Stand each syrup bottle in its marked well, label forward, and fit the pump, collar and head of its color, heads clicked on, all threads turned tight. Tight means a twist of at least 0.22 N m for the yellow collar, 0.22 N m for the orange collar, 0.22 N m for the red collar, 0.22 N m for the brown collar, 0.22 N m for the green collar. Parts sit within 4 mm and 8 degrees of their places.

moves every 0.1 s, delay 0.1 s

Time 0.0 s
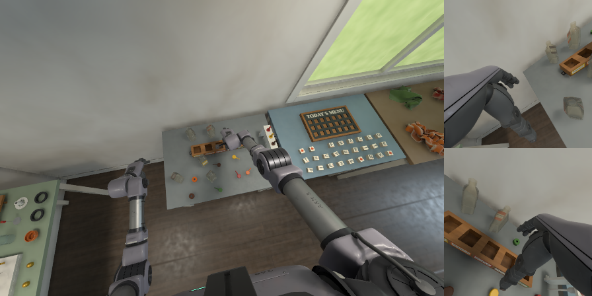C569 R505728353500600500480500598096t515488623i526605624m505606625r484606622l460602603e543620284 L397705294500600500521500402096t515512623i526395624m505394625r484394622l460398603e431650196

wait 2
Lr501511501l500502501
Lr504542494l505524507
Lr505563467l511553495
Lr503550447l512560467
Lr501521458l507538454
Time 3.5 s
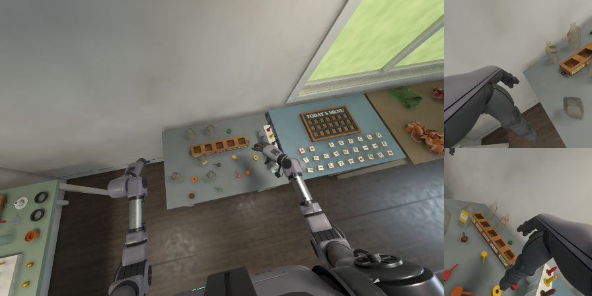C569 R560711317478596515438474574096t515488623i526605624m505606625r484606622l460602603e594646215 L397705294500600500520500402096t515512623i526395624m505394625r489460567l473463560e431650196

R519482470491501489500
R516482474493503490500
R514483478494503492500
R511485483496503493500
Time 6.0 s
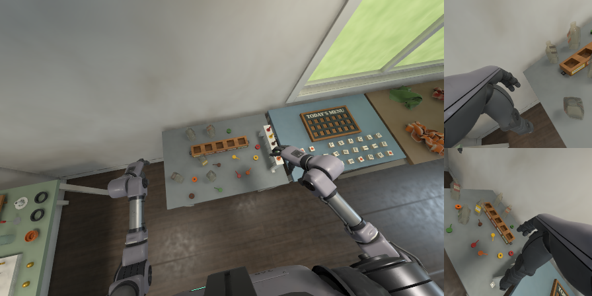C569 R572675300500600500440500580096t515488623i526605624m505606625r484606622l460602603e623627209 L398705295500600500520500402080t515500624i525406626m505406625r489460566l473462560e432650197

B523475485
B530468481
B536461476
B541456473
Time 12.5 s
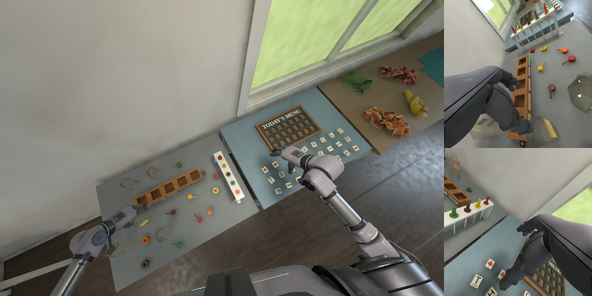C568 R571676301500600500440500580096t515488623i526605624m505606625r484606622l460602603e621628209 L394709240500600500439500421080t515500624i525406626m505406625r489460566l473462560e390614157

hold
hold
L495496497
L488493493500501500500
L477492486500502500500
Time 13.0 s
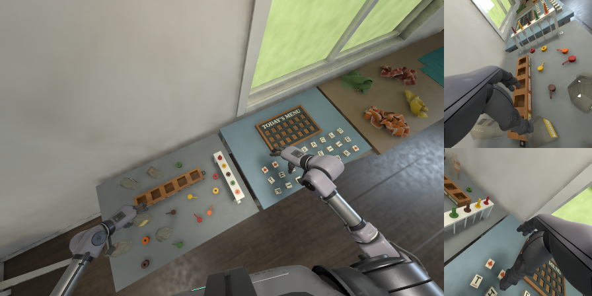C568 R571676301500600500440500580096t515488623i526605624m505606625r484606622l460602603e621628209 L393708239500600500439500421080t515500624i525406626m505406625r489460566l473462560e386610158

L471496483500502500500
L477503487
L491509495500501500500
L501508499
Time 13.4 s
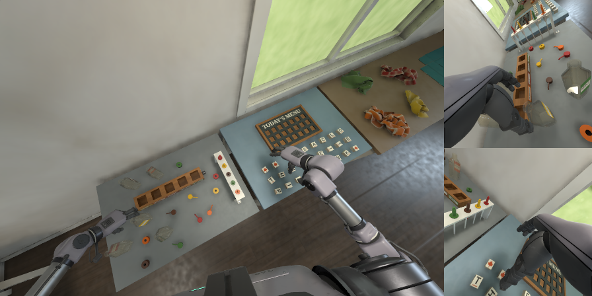C568 R570676301500600500440500580096t515488623i526605624m505606625r484606622l460602603e621628209 L384707234500600500438500422080t515501624i525406626m505406625r489460566l473462560e381603161

hold
L499500500
hold
L500502500t500498500m500502500
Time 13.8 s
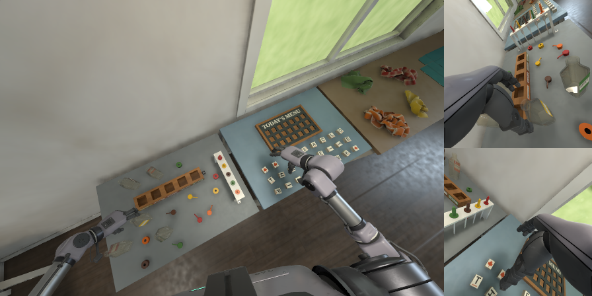C568 R571676301500600500440500580096t515488623i526605624m505606625r484606622l460602603e621628209 L384709234500600500437500422080t515501624i525406626m505406625r489460566l473462560e382604161

L500509500500501500500t500494500i500504500m500505500
L500518500500502500500m500505500
L501526501500503500500t500495500m500505500
L500530501500503500500t500495500i500504500m500505500
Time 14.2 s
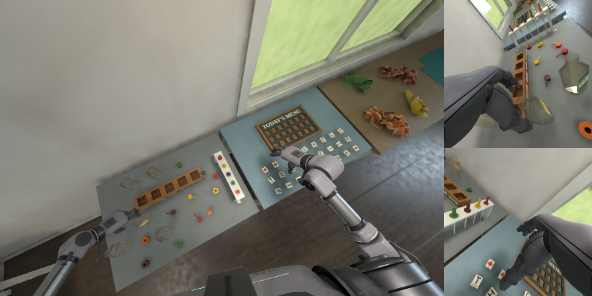C568 R571676301500600500440500580096t515488623i526605624m505606625r484606622l460602603e621628209 L384714234500600500436500423071t515495624i524409626m505411625r489460566l473462560e388614160

L500532500t500495500m500505500
L501532500t500495500i500504500m500505500
L501527500t500495500i500504500m500505500
L500519500t500496500i500504500m500505500
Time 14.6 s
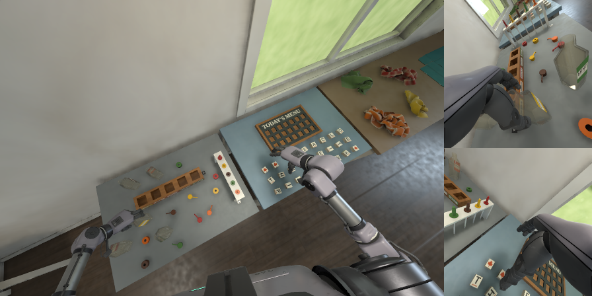C568 R571676301500600500440500580096t515488623i526605624m505606625r484606622l460602603e621628208 L385727234501600500434500425060t515490624i524414626m505417625r489460566l473462560e397627165

L499509500t500496500i500504500m500505500
Lt500501500i500504500m500505500
L500500500i500505500m500500499
Li500505500m500499500
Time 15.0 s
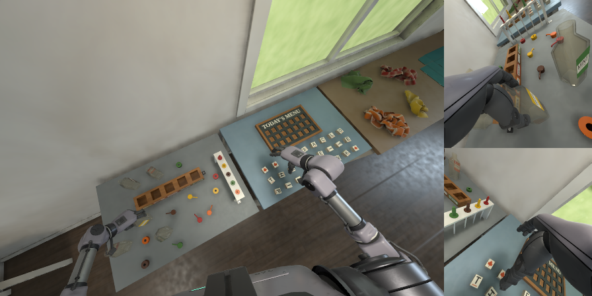C568 R571676301500600500440500580096t515488623i526605624m505606625r484606622l460602603e621628209 L385730234500600500434500425054t515488624i524419626m505421625r489460566l473462560e398629166

Li500505500
Lt500499500i500501500
Lt500489499i500504499m500505499r500500499l500500499
Lt501479497i499509498m500510498r500500497l500500497
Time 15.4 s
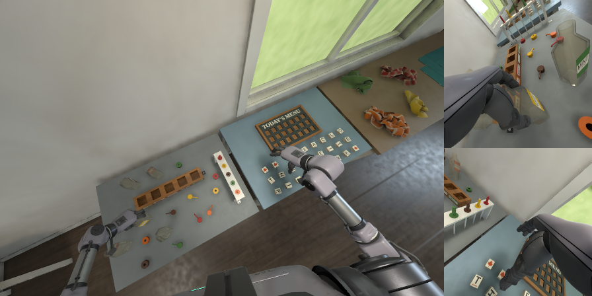C568 R571676301500600500440500580096t515488623i526605624m505606625r484606622l460602603e621628209 L385730234500600500434500425052t515488624i523422626m505421625r489460566l473462559e398629166

L500496500t502473495i499513498m500512497
L500488501500501500500i499513498r500500497l500500497
L498472503500505502500t502473495i499515498m500513497r500500497l500500498
L497460509500510503500t502474495i499516497l500500498
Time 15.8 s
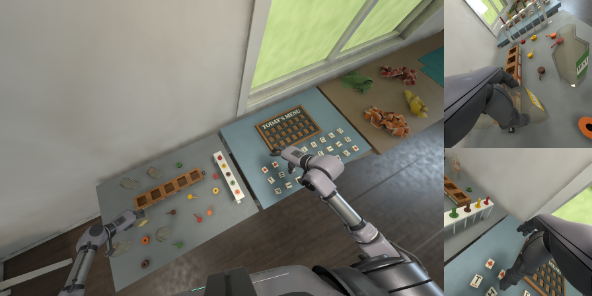C568 R571676301500600500440500580096t515488623i526605624m505606625r484606622l460602603e621628209 L384725235499600500432499426049t515486624i523423625m505422625r489460562l473462556e395625164

L495456525500515505500r500500497l500500498
L492462541501517505500
L488482552501518505500t503473495r500499497l500499498
L487501552501517505500
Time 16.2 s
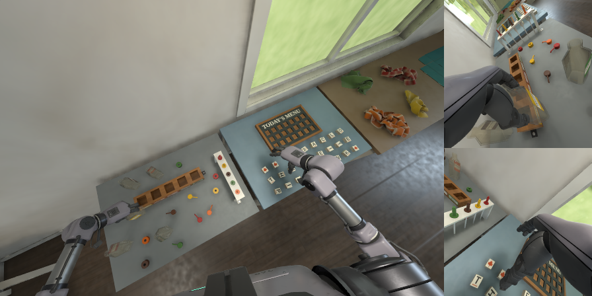C569 R571676301500600500440500580096t515488623i526605624m505606625r484606622l460602603e621628209 L380711249492600502417494444049t514486624i523423625m505423625r489459559l473462553e390624171

L494512538501513504500
L498514519500508503500r500499498l500499498
L499510502
L500504499
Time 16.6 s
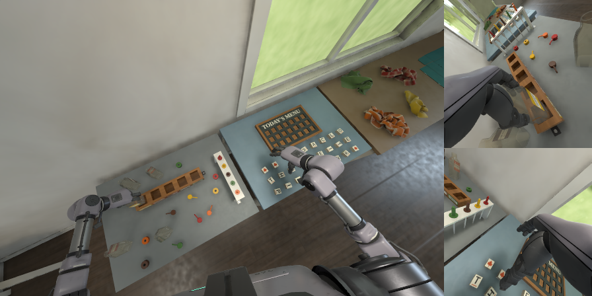C568 R571676301500600500440500580096t515488623i526605624m505606625r484606622l460602603e621628208 L379716259489599503411491455049t515486624i523423625m505423625r488458556l472461551e397634185

L500500500501500500500
L500500500
hold
hold
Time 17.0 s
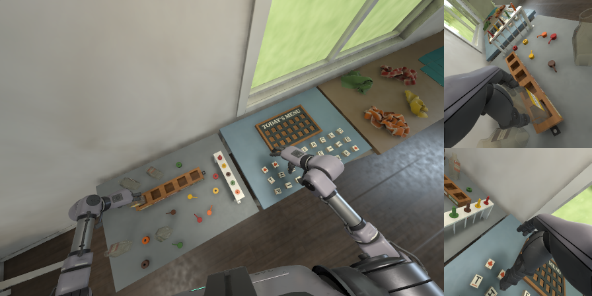C568 R571676301500600500440500580096t515488623i526605624m505606625r484606622l460602603e621628209 L379716259489599504411492455049t515486624i523423625m505423625r488458556l472461551e397634185

L500502501
L499505500
L500505500
L500504500
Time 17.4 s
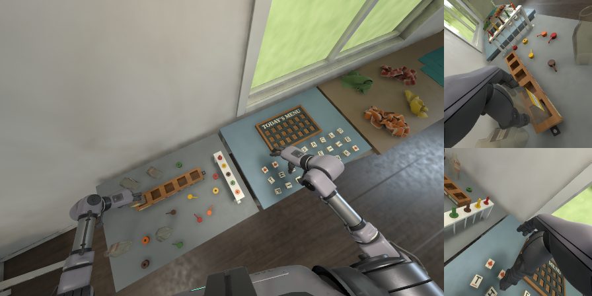C568 R571676301500600500440500580096t515488623i526605624m505606625r484606622l460602603e621628209 L379718259489599504411492455049t515486624i523423625m505423625r488458556l472461551e398635186

L504502499
L507501498
L505500498499500499500
L500501499499500498500
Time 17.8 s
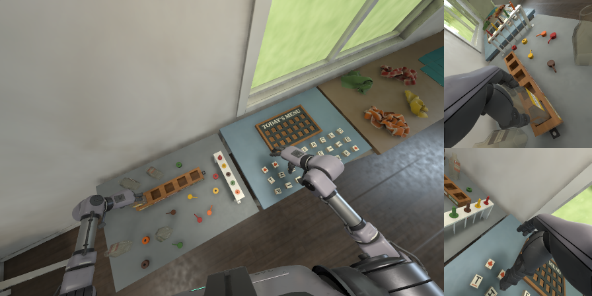C568 R571676301500600500440500580096t515488623i526605624m505606625r484606622l460602603e621628209 L380719258489599504411492455049t515486624i523423625m505423625r488458556l472461551e399636185

L494501502498500495500
L492503503498500493500
L490505504498500493500
L492507503498500494500
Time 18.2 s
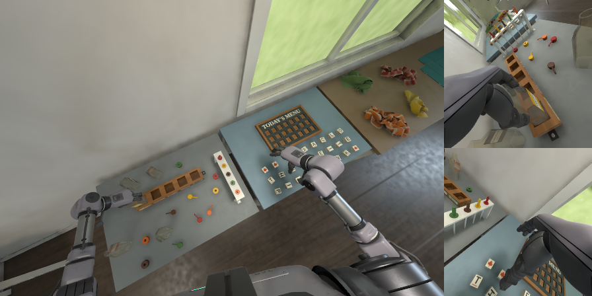C568 R571676301500600500440500580096t515488623i526605624m505606625r484606622l460602603e621628209 L378720259497600501411498455049t515486624i523423625m505423625r488458556l472461551e398636193

L495505502
hold
hold
L500499500t504473495i499514498r500499500l500499500
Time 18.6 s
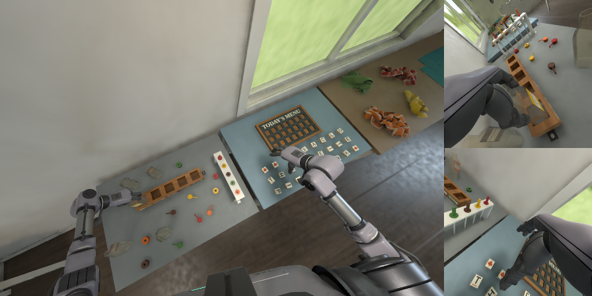C568 R571676301500600500440500580096t515488623i526605624m505606625r484606622l460602603e621628208 L377722259500600500411500455049t515486624i523423625m505423625r488458556l472461551e398636197

L500500500
L499506500
L499512501
L499513501
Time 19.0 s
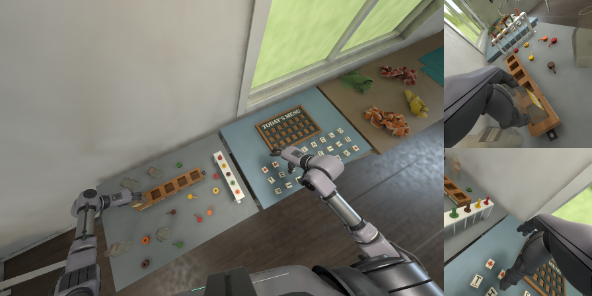C569 R571676301500600500440500580096t515488623i526605624m505606625r484606622l460602603e621628209 L377724260500600500411500455049t516486624i523423626m505423625r488457556l472460551e399637199

L499511500
L499506500
hold
hold
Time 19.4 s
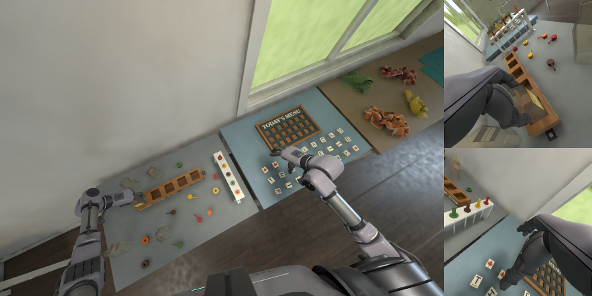C568 R571676301500600500440500580096t515488623i526605624m505606625r484606622l460602603e621628209 L376727260500600500411500455049t516486624i523423626m505423625r488457556l472460551e400637202

L500499500
Lt501473494i499515497
hold
hold
L499500500500499500500t501477496i499513498m500511498
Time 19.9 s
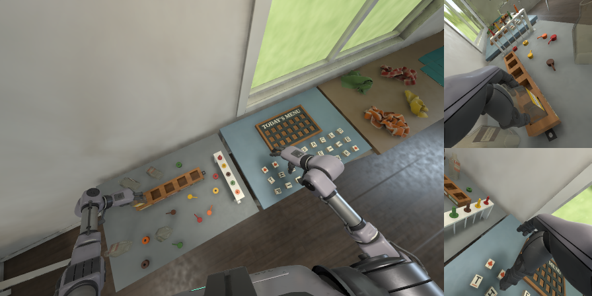C568 R571676301500600500440500580096t515488623i526605624m505606625r484606622l460602603e621628209 L377727260500600500411500455048t515486624i523423625m505423625r488457556l472460551e400637202

L499501499t501490499i500505499m500505499
Lt501500500i500499500m500500499
L500501499500501500500t500501500m500499500
L500500499t500501500
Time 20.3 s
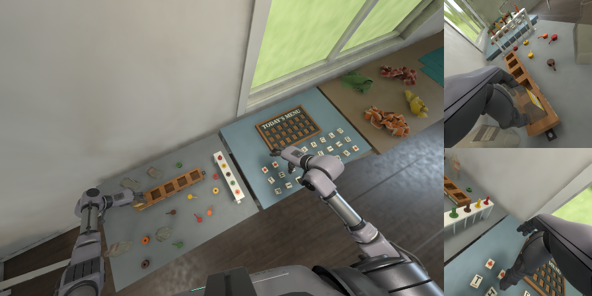C568 R571676301500600500440500580096t515488623i526605624m505606625r484606622l460602603e621628209 L376727260500600500411500455051t515487624i523421625m505421625r488457556l472460551e400637202

L500498500t500501500i500499500
L499494500t500502500i500498500m500499500
L499486500t500506500i501494500m500494500r500501502l500501502
L499471500t500507500i501492500m500490500r500501505l500501504
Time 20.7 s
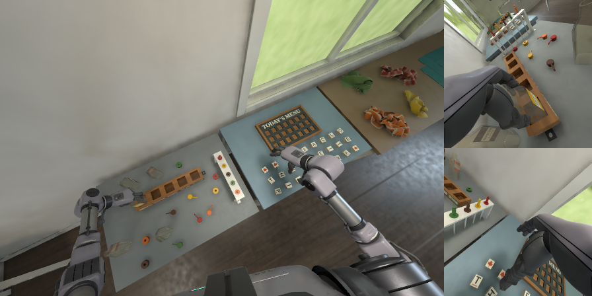C568 R571676301500600500440500580096t515488623i526605624m505606625r484606622l460602603e621628209 L376726260500600500411500455055t515489624i524419626m505419625r488457556l472460551e399637200

L500457499t500509500i501490500m500489500r500501505l500501504
L500451498500501500500t500508500i501491500m500491500r500501506l500501505
L499454493500503500500r500501505l500501504
L495464477500508499500r500501504l500501504
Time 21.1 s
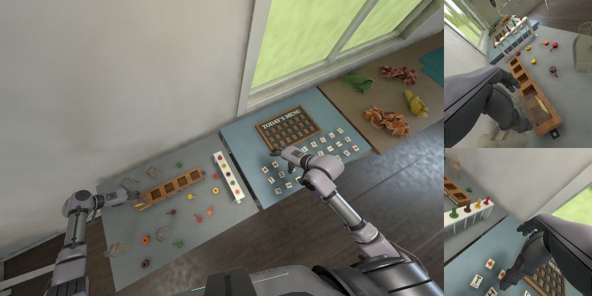C568 R571676301500600500440500580096t515488623i526605624m505606625r484606622l460602603e621628209 L376709259499600500410499456077t515499625i525407626m505407626r489459563l473461557e391629187

L490477459500513499500r500501502
L486490446500516499500
L485497442500517499500
L485500440500517499500
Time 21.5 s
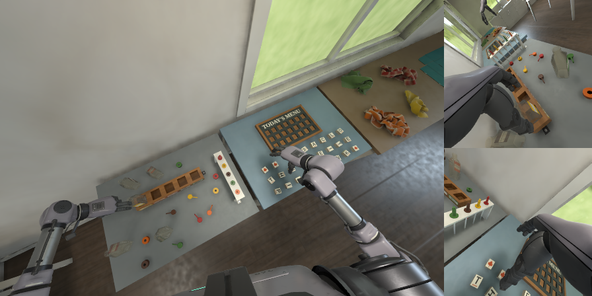C568 R571676301500600500440500580096t515488623i526605624m505606625r484606622l460602603e621628209 L372701242499600500404499474080t515501624i525406626m505406625r489460566l473462560e381613175

L485501439499517500500
L484503439499517500500
L485505439499517500500
L486510442500517500500
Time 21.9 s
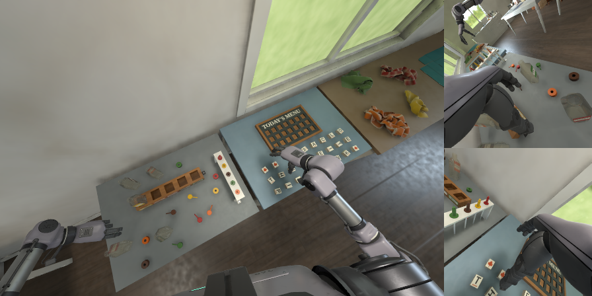C568 R571676301500600500440500580096t515488623i526605624m505606625r484606622l460602603e621628209 L366701217499600500400499498080t515501624i525406626m505406625r489460566l473462560e376599169

L487516447500516500500
L492518466499512499500
L497516484499507500500
L499510496
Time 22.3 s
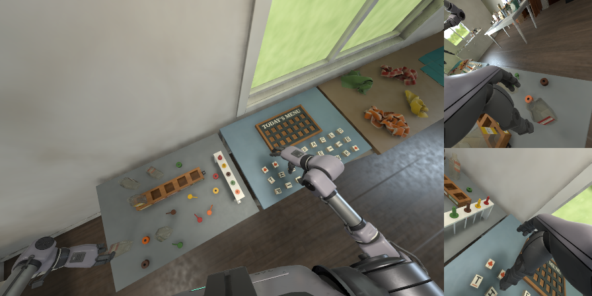C569 R571676301500600500440500580096t515488623i526605624m505606625r484606622l460602603e621628209 L362707199500600500402500517080t515501624i525406626m505406625r489460566l473462560e379604167

hold
hold
hold
hold
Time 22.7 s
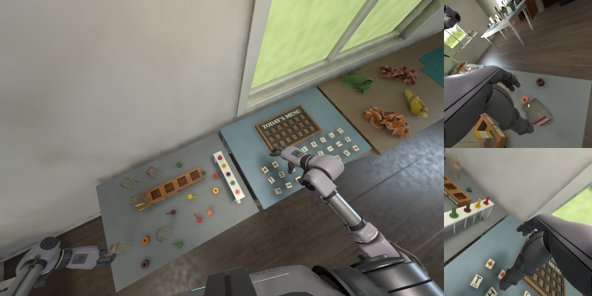C568 R571676301500600500440500580096t515488623i526605624m505606625r484606622l460602603e621628209 L361709198500600500402500519080t515501624i525406626m505406625r489460566l473462560e379605166

hold
L500500501
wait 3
L500509500t500497500i500503500m500503500
L500519501500499500500t500495500i500504500m500505500
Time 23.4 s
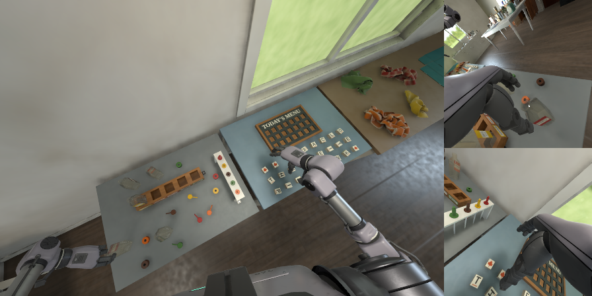C568 R570676301500600500440500580096t515488623i526605624m505606625r484606622l460602603e621628209 L361710198499600500402499519079t515500624i525407626m505406625r489460566l473462560e380607167

L502527501500498500500i500504500
L501530500500498500500t500496500i500504500m500505500
L500532500t500495500i500504500m500505500
L500532500i500504500m500505500
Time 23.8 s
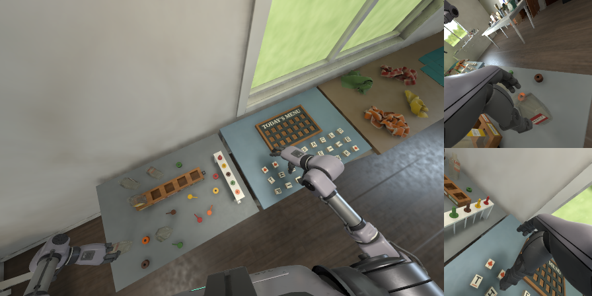C568 R571676301500600500440500580096t515488623i526605624m505606625r484606622l460602603e621628209 L362722199500600500401500516067t515495624i524412626m505413626r489460566l473462560e388621173

L500526501t500496500i500504500m500505500
L500518500t500496500i500504500m500505500
L499509500t500496500i500504500m500505500
Lt500496500i500504500m500505500
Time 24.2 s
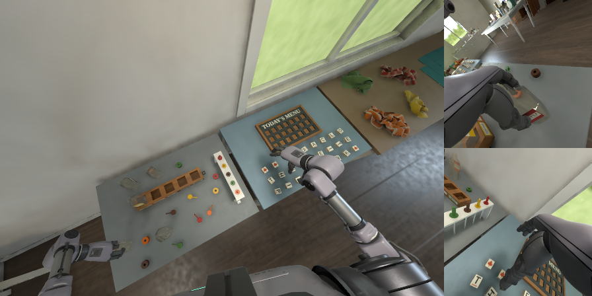C568 R571676301500600500440500580096t515488623i526605624m505606625r484606622l460602603e621628208 L362730199500600500401500516057t515490624i524417626m505419626r489460566l473462560e392629181

L500501500t500496500i500505500m500505500
Lt500496500i500505500m500500499
Lt500501500i500505500m500499500
Lt500496500i500502500m500503500
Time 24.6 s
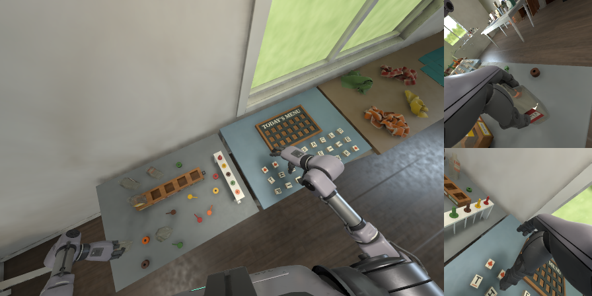C568 R571676301500600500440500580096t515488623i526605624m505606625r484606622l460602603e621628209 L362730199500600500401500516052t515488625i523421626m505420625r489460566l473462560e392629181

Lt500486498i500506499m500508498r500500498l500500498
L499499500t501475496i499510498m500513497r500500497
L499495500t502473495i499512498m500513497r500500497l500500497
L501488502500498500500t502473495i499514498m500514497r500500497
L507478512500488500500r500500497l500500498
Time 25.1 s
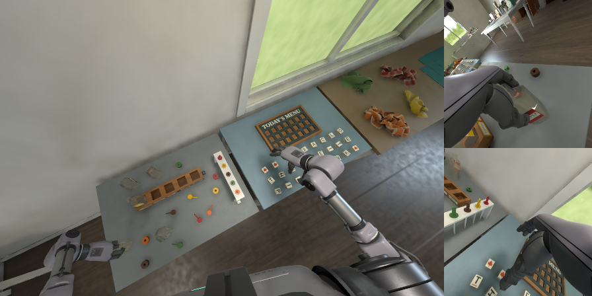C568 R571676301500600500440500580096t515488623i526605624m505606625r484606622l460602603e621628209 L362729199500600500401500516049t515486624i523422625m505422625r489460563l473462557e391627178

L516471524499475499500m500514496r500500497l500500498
L526473539499466498500r500499497l500500498
L533481548499462497500
L537487553500459497500t503472494r500499497l500499498
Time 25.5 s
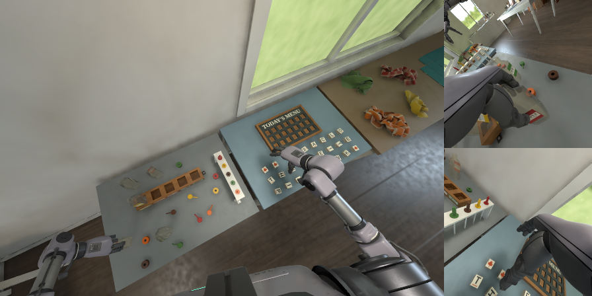C568 R571676301500600500440500580096t515488623i526605624m505606625r484606622l460602603e621628209 L369719210500600498402500481049t515486625i523423625m505423625r488459559l473462554e386616168

L538490554500458497500
L536491553500459497500
L535492552501460497500r500499499l500499498
L533492549502462498500
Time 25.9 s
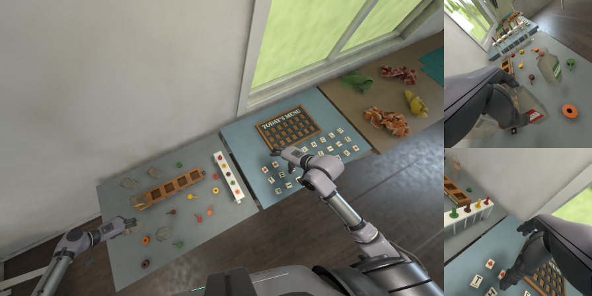C568 R571676301500600500440500580096t515488623i526605624m505606625r484606622l460602603e621628209 L384716232505600498428502431048t515486624i523423625m505423625r488459556l473461553e388615162

L532493545502465498500
L531493545502466498500
L531492547502466499500
L531492548502465499500
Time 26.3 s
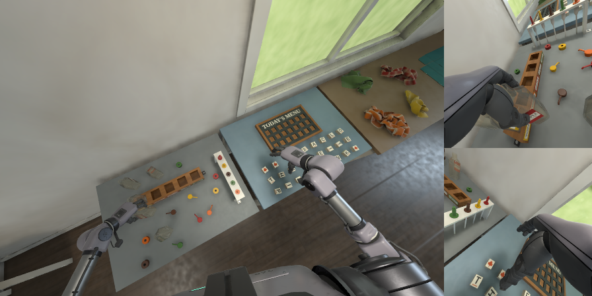C569 R571676301500600500440500580096t515488623i526605624m505606625r484606622l460602603e621628209 L397713250508600502470505405048t515486624i523423625m505423625r488458556l472460551e405629158

L533493551503462499500
L535499553503459499500
L534506549502461500500
L525511536502470500500
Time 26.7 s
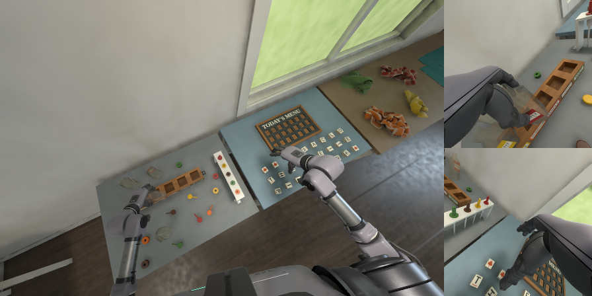C568 R571676301500600500440500580096t515488623i526605624m505606625r484606622l460602603e621628208 L410712270507599509522507403048t515486624i523423626m505423625r488458556l472460551e441649170

L514512520501481501500
L504509507501491501500
hold
hold
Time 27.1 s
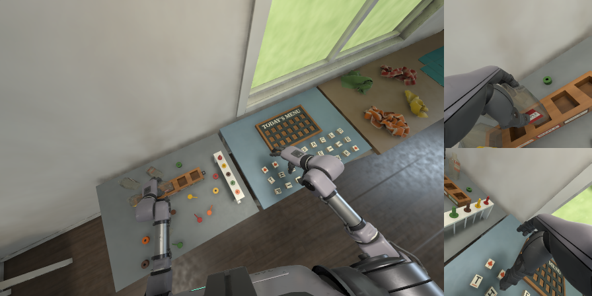C568 R571676301500600500440500580096t515488623i526605624m505606625r484606622l460602603e621628209 L415716277504599512545509411048t515486624i523423626m505423625r488458556l472460551e452652176

hold
L500502500
L500504500
L499505500
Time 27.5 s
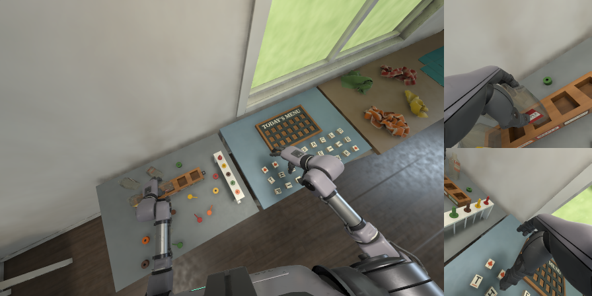C568 R571676301500600500440500580096t515488623i526605624m505606625r484606622l460602603e621628209 L415717277504599512545509411048t515486624i523423626m505423625r488458556l472460551e452652176

L499504499
L498503495
L498501492
L498500495498500501500
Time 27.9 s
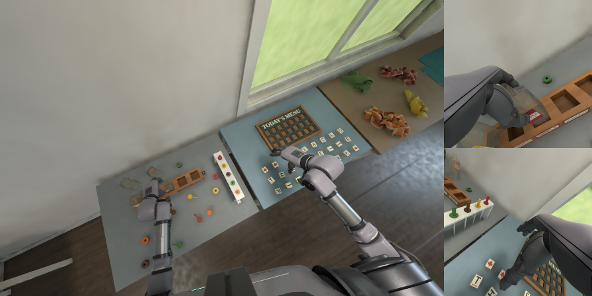C568 R571676301500600500440500580096t515488623i526605624m505606625r484606622l460602603e621628209 L415719276504599512544509411048t515486624i523423626m505423625r488458556l472460551e451651175

L499500500497499501500
L502502505494499502500
L503503507492500502500
L504506509493500502500
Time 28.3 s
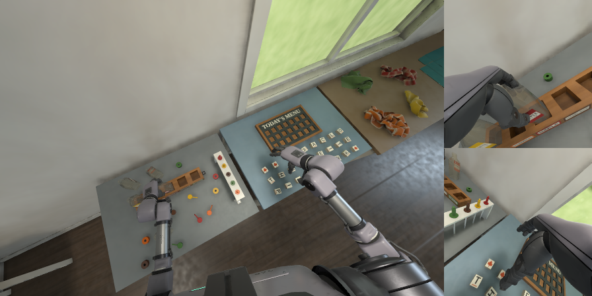C568 R571676301500600500440500580096t515488623i526605624m505606625r484606622l460602603e621628208 L415719276501600507545505411048t515486624i523423625m505423625r488458556l472460551e453652179

L503508508494500501500
L502506505
hold
Lt504473494r500499500l500499500
